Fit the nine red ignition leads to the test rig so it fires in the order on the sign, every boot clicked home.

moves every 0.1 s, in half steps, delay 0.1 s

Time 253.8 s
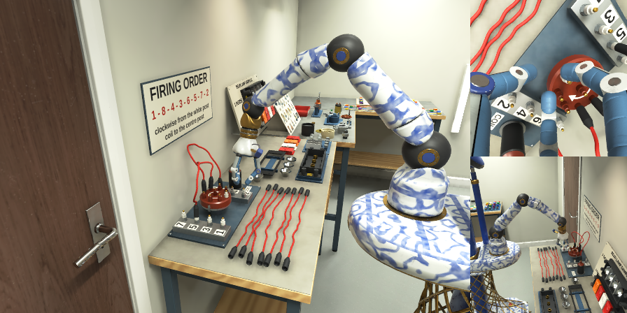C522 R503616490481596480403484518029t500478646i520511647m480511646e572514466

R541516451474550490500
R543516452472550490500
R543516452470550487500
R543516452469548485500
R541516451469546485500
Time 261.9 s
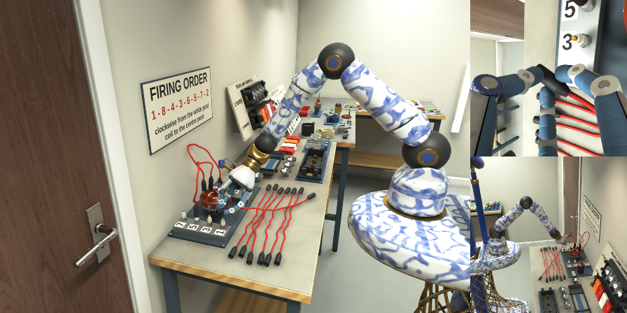C522 R486628465442571460558571541016t500485646i514508648m485507649e567520469

hold
R502500501500502500500
hold
hold
R500508500496500507500
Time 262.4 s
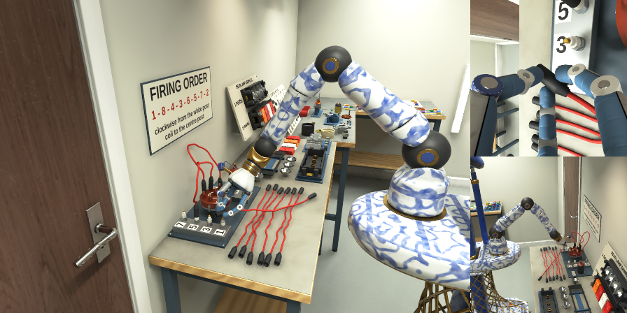C522 R486630465441571461558571541016t500485646i514508648m485507649e566521470

R502516501490500514500
R503520503486500521500
R505520504482500526500
R505518504482500526500
R503518505485500523500
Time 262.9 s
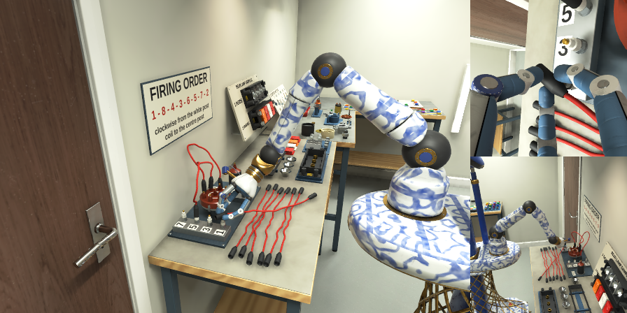C522 R486633465432558455547581534015t500485646i514506648m485506648e565527478

R501512502491500516500
Rt500503499
R502502501t500505498i498499499m504499498
Rt500508497
Rt500506498m502499499
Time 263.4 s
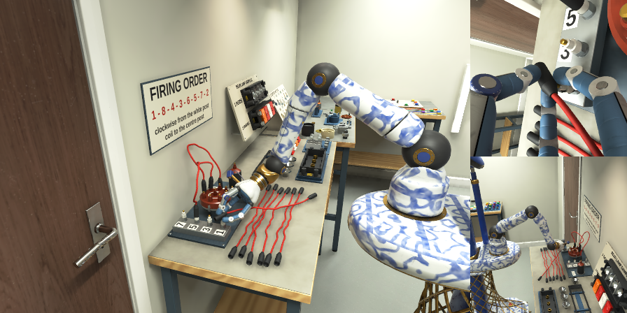C522 R486635466426547451537588528015t500482647i512507647m487507648e564533483

Rt500514494i483490490m517490490
Rt500524486i470483477m530483477
Rt500532479i463479466m538478465
Ri465480467m537479466
R502496501
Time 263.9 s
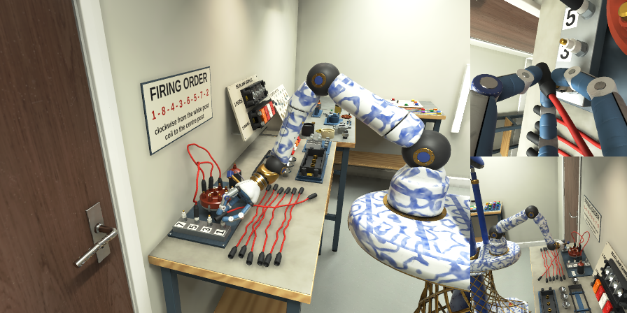C522 R486635466426547451538588528010t500484647i509506646m489506647e564533484

R502490501i466480468e501490490
R499476502503500497500t500530480
R499462504510498494500
R499450510519496491500
R498444520529492485500
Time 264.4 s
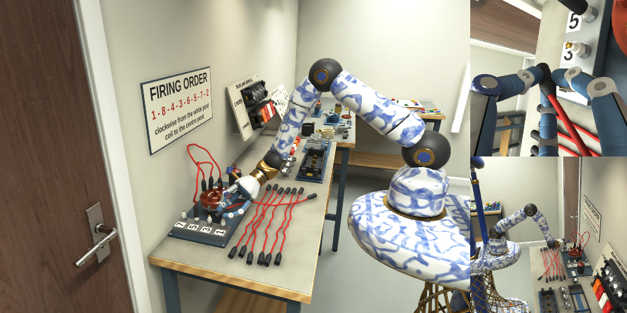C522 R486631466427550452539587531010t500485646i509506646m489506647e566529480

R496442534538490482500
R495442548545488480500
R494444559548486476500
R493446562549484474500
R493448562547482472500
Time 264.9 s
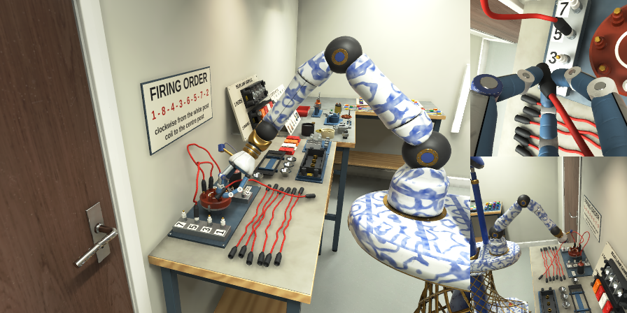C522 R486617477441574468547564561010t500485646i509506646m489506647e572514467

R493450562548482470500
R493450562546480469500
R493450562544480469500
R493456560543480466500
R494466557541480466500
